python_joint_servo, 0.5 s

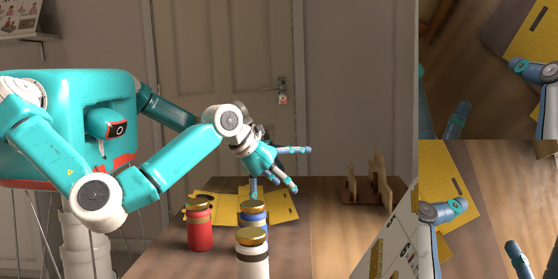R joints 47 25 -23 94 -141 79 -82, 608 -128 107, 55 36 -75, 55 -84 0, 59, tips 0 -36 123, 96 0 108, 0 36 123, -97 0 108. L joints 49 31 -40 101 -152 85 -44, 577 145 67, 59 -8 -80, -15 -99 -1, 60, tips 0 37 123, 94 0 111, 0 -36 123, -97 0 108. Torso joints 367. Base. Camera 659 -994 364, -24 96 -16, 97 23 -7
right.servo_j([0.826, 0.429, -0.405, 1.634, -2.458, 1.381, -1.432])
right.gripper.move(0.059)
right.move_thumb(0.000, -0.036, 0.123)
right.move_index(0.096, 0.000, 0.108)
right.move_middle(0.000, 0.036, 0.123)
right.move_ring(-0.097, 0.000, 0.108)
left.servo_j([0.858, 0.533, -0.703, 1.755, -2.650, 1.487, -0.770])
left.gripper.move(0.060)
left.move_thumb(0.000, 0.037, 0.123)
left.move_index(0.094, 0.000, 0.111)
left.move_middle(0.000, -0.036, 0.123)
left.move_ring(-0.097, 0.000, 0.108)
torso.move(0.367)
base.move(0.000, 0.000, 0.000)

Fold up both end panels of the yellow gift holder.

right.servo_j([0.762, 0.354, -0.436, 1.741, -2.607, 1.289, -1.348])
right.move_thumb(0.000, -0.037, 0.123)
right.move_index(0.097, 0.000, 0.108)
right.move_ring(-0.098, 0.000, 0.107)
left.servo_j([0.860, 0.530, -0.702, 1.753, -2.653, 1.489, -0.764])
left.move_index(0.097, 0.000, 0.107)
left.move_middle(0.000, -0.037, 0.124)
left.move_ring(-0.097, 0.000, 0.107)
torso.move(0.366)
